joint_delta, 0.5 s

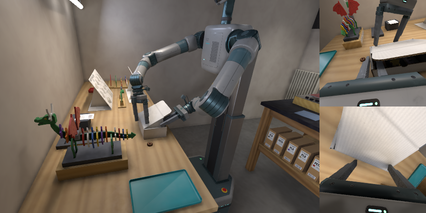R joints 69 12 -94 76 -98 64 42, 612 69 967, -6 29 -96, -35 89 29, 120. L joints 56 32 -125 125 -25 -101 115, 502 150 974, 89 0 -45, -2 -100 -4, 22. Torso joints 938. Base. Camera 786 983 1478, -28 -87 -40, -96 29 4

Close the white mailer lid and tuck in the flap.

R506483490482498518504499 L415602573604441509409500 B500500500
